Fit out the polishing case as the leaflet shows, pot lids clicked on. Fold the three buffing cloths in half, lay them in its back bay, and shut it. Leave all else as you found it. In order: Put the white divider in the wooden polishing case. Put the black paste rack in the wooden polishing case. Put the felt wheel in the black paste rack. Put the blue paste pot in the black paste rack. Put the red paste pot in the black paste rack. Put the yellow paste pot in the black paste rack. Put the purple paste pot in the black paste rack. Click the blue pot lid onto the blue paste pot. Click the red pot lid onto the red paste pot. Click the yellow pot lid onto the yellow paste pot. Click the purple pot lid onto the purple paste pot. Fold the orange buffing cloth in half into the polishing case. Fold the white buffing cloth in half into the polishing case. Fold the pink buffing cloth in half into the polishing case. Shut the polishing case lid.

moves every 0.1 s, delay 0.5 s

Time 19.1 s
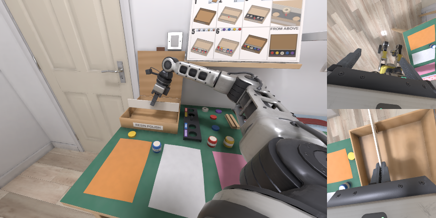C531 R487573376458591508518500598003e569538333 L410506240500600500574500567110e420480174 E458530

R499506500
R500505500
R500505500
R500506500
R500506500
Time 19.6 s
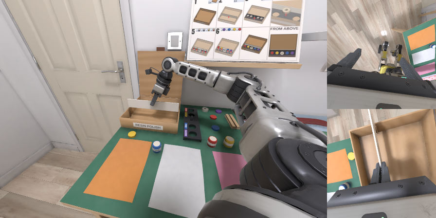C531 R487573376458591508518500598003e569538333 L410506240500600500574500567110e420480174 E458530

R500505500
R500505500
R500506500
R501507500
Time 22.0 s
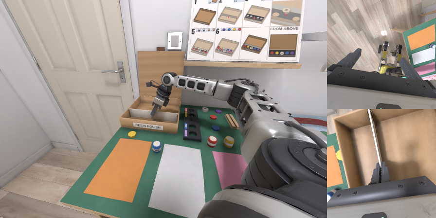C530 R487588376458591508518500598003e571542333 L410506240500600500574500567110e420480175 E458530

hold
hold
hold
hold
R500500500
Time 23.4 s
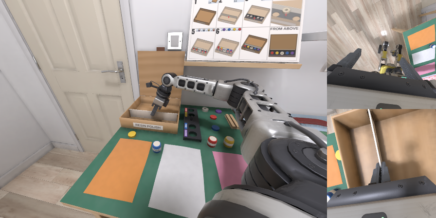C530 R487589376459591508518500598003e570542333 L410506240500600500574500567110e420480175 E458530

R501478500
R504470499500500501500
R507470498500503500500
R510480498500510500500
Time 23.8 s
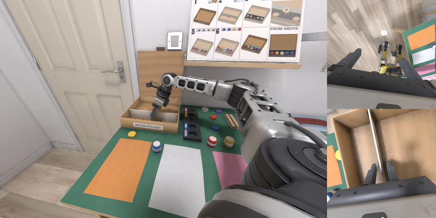C531 R487589376459591508518500598028e570542333 L410506240500600500574500567110e420480175 E458530

R513491498499516500500
R516497497499518499500
R518498496500518499500
R519499496500518500500
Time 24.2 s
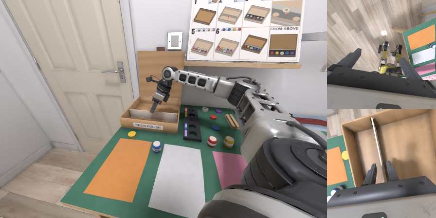C531 R488580376458590508518500598028e571540333 L410506240500600500574500567110e420480174 E458530

R519499496499518500500
R519499496499518499500
R519499496500518499500
R519500496500518499500
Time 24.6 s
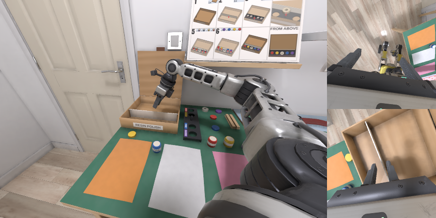C531 R493574375461591516539501592028e576539330 L410506240500600500574500567110e420480174 E458530

R518500496499517500500
R518500496499517500500
R519501496499518499500
R519502496499518499500
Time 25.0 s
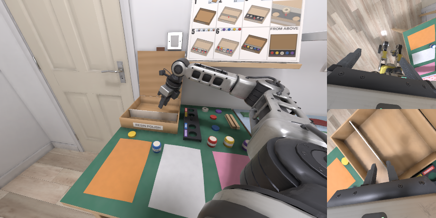C531 R502574373468591525563501578028e582540327 L410506240500600500574500567110e420480174 E458530

R520502496500518499500
R522502495500518499500
R525504495499518500500
R525505496499517500500
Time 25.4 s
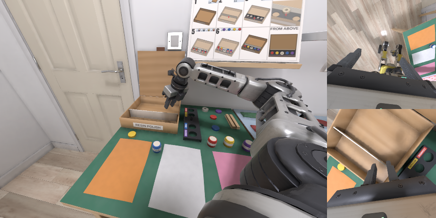C531 R510573371476591533581501558028e587540323 L410506240500600500574500567110e420480175 E458530

R524505496499517500500
R524506496499518500500
R523507497500518500500
R522508498500518499500
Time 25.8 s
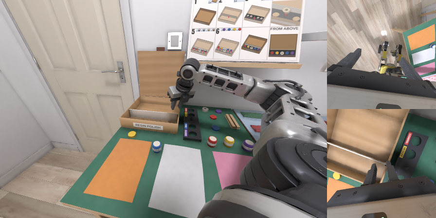C531 R519574369487592537594500533028e591540320 L410506240500600500574500567110e420480174 E458530

R519511499499516500500
R515516502499510500500
R511520505500506500500
R506523508
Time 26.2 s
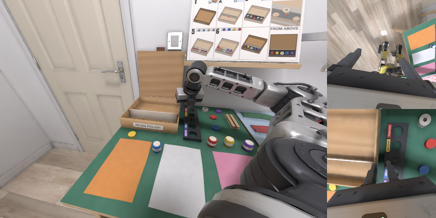C531 R530577367497592539600501506028e596541316 L410506240500600500574500567110e420480174 E458530

R503522509
R501517507
R500510504
R500504502
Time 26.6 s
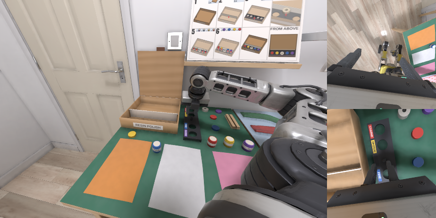C530 R539582367506593537599500484028e599541312 L410506240500600500574500567110e420480175 E458530

hold
R500500500
hold
R500500500500500500472
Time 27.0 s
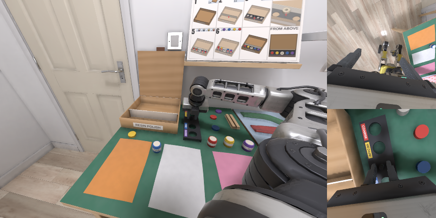C531 R541591370507592538598500481028e599542312 L410506240500600500574500567110e420480174 E458530

hold
hold
hold
hold
hold
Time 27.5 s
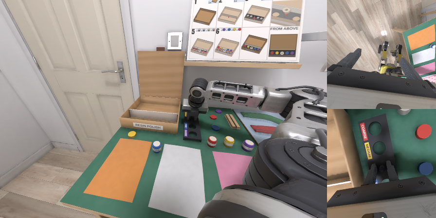C531 R541592371507592538598500481028e599542312 L410506240500600500574500567110e420480174 E458530

R500492499
R499484498
R499476497
R499470497
R496469497
R493472497500498500500
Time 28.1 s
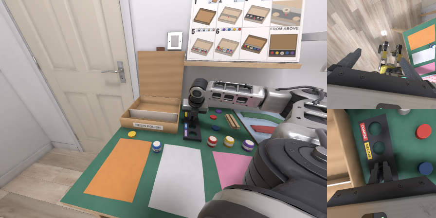C531 R541592371507592538598500481011e599542312 L410506240500600500574500567110e420480174 E458530

R490481498500492499500
R487491499500487499500
R484497500500486500500
R482499499500486501500
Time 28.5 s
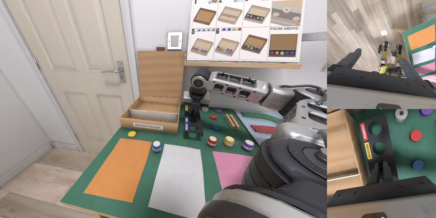C531 R540580369507592538598501481011e598541313 L410506240500600500574500567110e420480174 E458530

R481500499500485500500
R481500499500485500500
R481500499500485500500
R481500499500485500500
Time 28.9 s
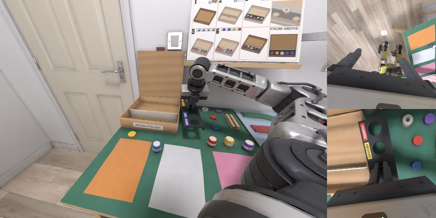C531 R535574369502592538600500495011e596541315 L410506240500600500574500567110e420480174 E458530

R481500499500485500500
R481500499500485500500
R481500499500485500500
R481500499500486501500e493496505 Le500500500
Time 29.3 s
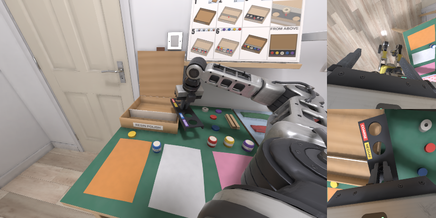C531 R527574368493592537598500518011e594541317 L410506240500600500574500567110e420480174 E458530

R481500498500485501500
R482498498500485500500
R482500498500485500500
R481500499500485500500
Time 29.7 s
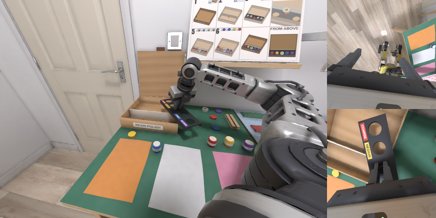C531 R518574368485593535591500541011e591541320 L410506240500600500574500567110e420480174 E458530

R481500498500486500500
R481500498500486500500
R482500498500485500500
R482500498501485500500
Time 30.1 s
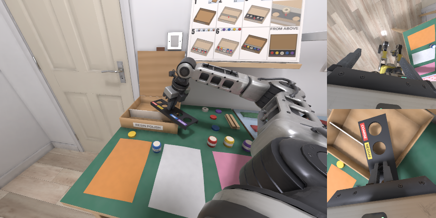C531 R510574367477593530580500561011e588539323 L410506240500600500574500567110e420480174 E458530

R482500498500485500500
R481500498500485500500
R482500498500486501500
R482499498500486500500
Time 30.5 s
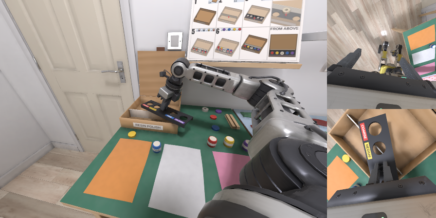C531 R501574367471593524564500577011e583539326 L410506240500600500574500567110e420480174 E458530

R482499498500485500500
R483500498500485500500
R487500498500489500500
R491500499500493500500
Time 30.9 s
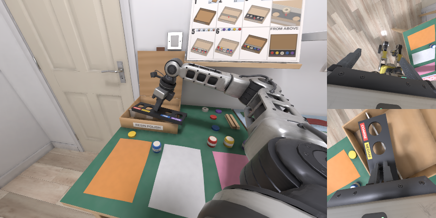C531 R493574366466593517544500590011e578539329 L410506240500600500574500567110e420480174 E458530

R495499500
R499499500500499500500
hold
hold
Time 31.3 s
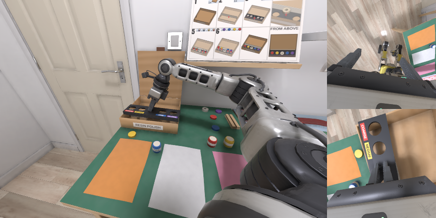C531 R486574365463593508523500597011e571539332 L410506240500600500574500567110e420480174 E458530

R500500500
R499502499
R499504499
R499505499
R500505499
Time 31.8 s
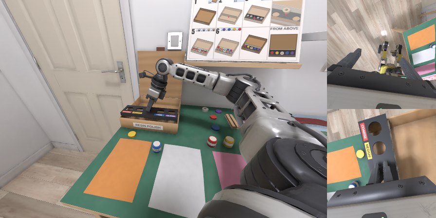C531 R484574365463593507518500598011e569539333 L410506240500600500574500567110e420480174 E458530

R500505499
R501506500
R501507500
R501507500
R500507500
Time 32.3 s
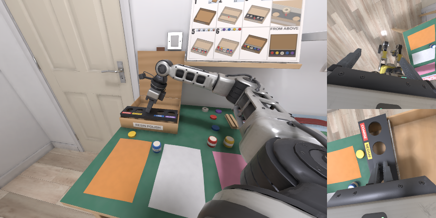C531 R483576364463593507518500598011e569539333 L410506240500600500574500567110e420480174 E458530

R500508500
R500507500e499498500
R500507500
R500506500
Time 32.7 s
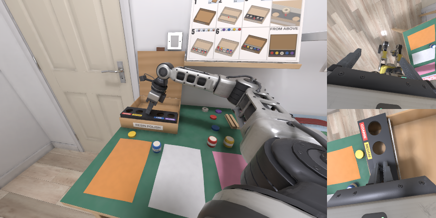C530 R483578364461592507518500598011e570540333 L410506240500600500574500567110e420480175 E458530

R500507500
R500507500
R500507500
R500507500
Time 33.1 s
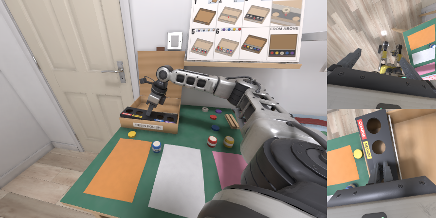C530 R483581364462592507518500598011e570540333 L410506240500600500574500567110e420480175 E458530

R500507500
R500500500500500500500
hold
hold
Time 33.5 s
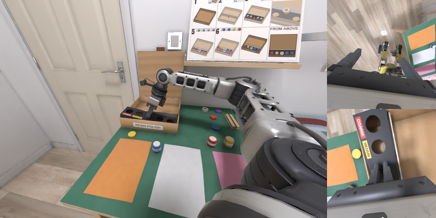C530 R483583364462592507518500598011e571541333 L410506240500600500574500567110e420480175 E458530

hold
hold
hold
R500500500500500499500
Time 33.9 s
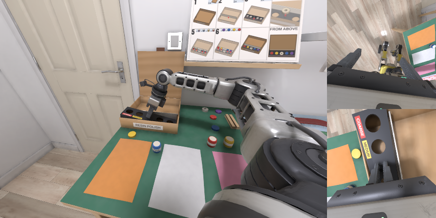C530 R484584364462592507518500598011e571541333 L410506240500600500574500567110e420480175 E458530

R502500499
R503501499500501498500
R502503500499501497500
R501505500499500495500
R500507500499500494500
R500510500499500493500
R500500500500500501500
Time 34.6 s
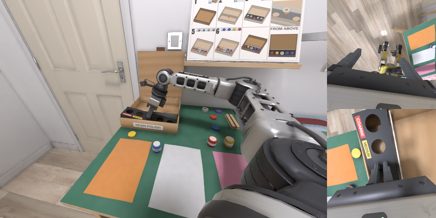C531 R484584364462592507519500598011e571541333 L410506240500600500574500567110e420480174 E458530

hold
hold
hold
hold
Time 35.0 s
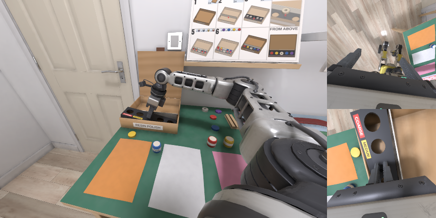C530 R484584364467594507519500598011e569541334 L411506240500600500574500567110e420480175 E458530

hold
R500499501
R501499502500501501500
hold
hold
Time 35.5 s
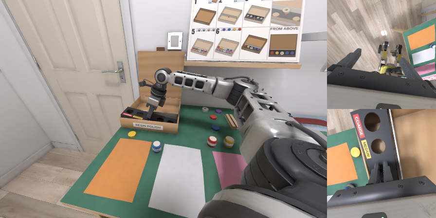C531 R484584364466594507519500598011e569541333 L410506240500600500574500567110e420480175 E458530

R500499500500500501500
hold
R500500500
R500503500500500498500
R500505500500500496500
R499505500499500496500
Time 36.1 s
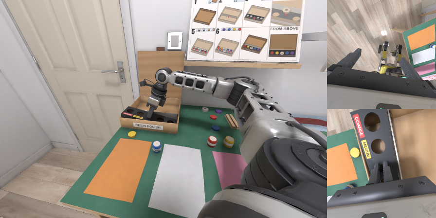C531 R484583364466594507520500598011e570541333 L410506240500600500574500567110e420480174 E458530

R499506499499500495500
R500509499499500494500
R500500501500500501500
hold
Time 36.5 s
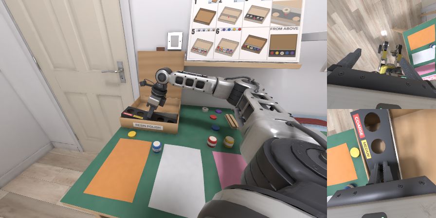C530 R485584364466594507520500598011e569541333 L410506240500600500574500567110e420480175 E458530

R499500500
hold
hold
hold
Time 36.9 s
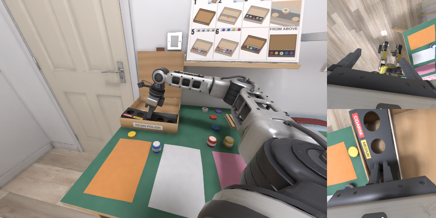C530 R484585365472596507520499598011e566540335 L411506240500600500574500567110e420480175 E458530

R499500500
R499499500500500501500
hold
hold
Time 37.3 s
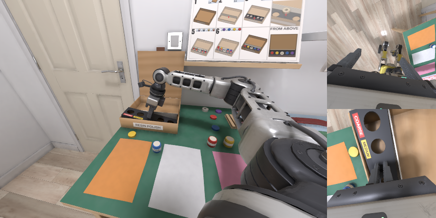C531 R484584365470595506520500598011e567540334 L410506240500600500574500567110e420480174 E458530

R499499499
R499498498500499501500
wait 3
R499501500500500499500
R499503500499501497500
R499506501499501496500
R499506501499500495500
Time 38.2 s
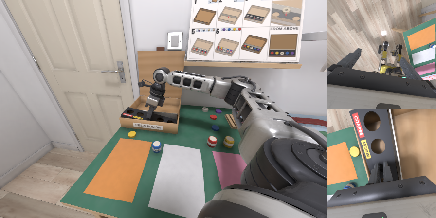C531 R484584364469595506519500598011e568540334 L410506240500600500574500567110e420480174 E458530

R499506500499500495500
R499506500500500496500
R499506500500500496500
R499506501499500495500
R499506501499500495500
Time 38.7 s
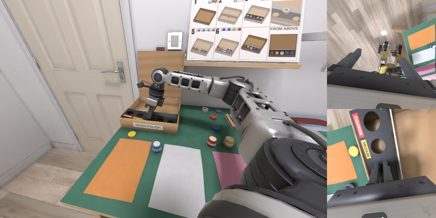C531 R484585364473596505519500598011e566540335 L410506240500600500574500567110e420480175 E458530

R499505500499500496500
R499505500499500497500
R499505500500500498500
R499505500500500499500
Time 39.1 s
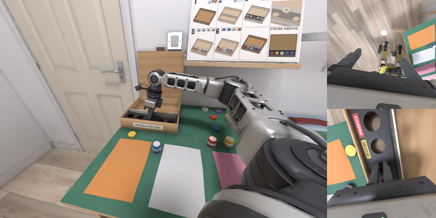C531 R484588364480598504519500598011e562541336 L410506240500600500574500567110e420480174 E458530

R500500500
hold
hold
hold
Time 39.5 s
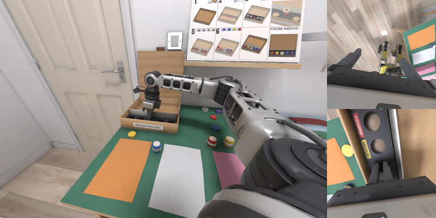C531 R484590364486599502519500598011e558541337 L410506240500600500574500567110e420480174 E458530

hold
hold
R500500500500500500515
hold
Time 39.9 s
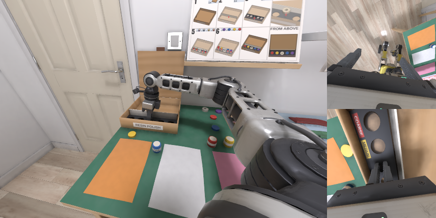C531 R484591364487599503519500598011e558541337 L410506240500600500574500567110e420480174 E458530

hold
R500500500
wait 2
R500491500
R500481500
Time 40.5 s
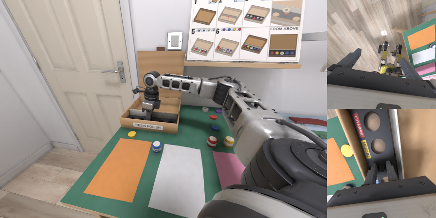C531 R484591364487599503519500598026e558541337 L410506240500600500574500567110e420480174 E458530

R503474499500501500500
R507472499500503500505
R514479498500509501500
R520490497501514501505
R524497497501516501500
R525499497501517502505
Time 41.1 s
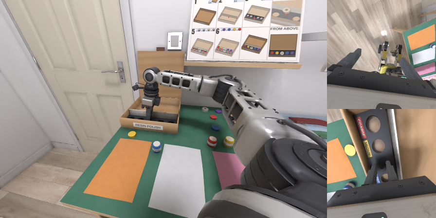C530 R484585364487599503520500598026e558540337 L410506240500600500574500567110e420480174 E458530

R526500497501517502500
R526500496501517502505
R526500496501517502500
R527500497501517501505
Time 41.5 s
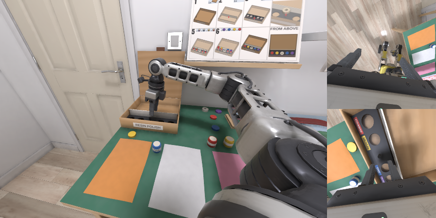C531 R491578363487599506535499594036e563537335 L410506240500600500574500567110e420480174 E458530

R526501497501517501500
R526502498502516502504
R526502499502516502500
R526502500501517502503
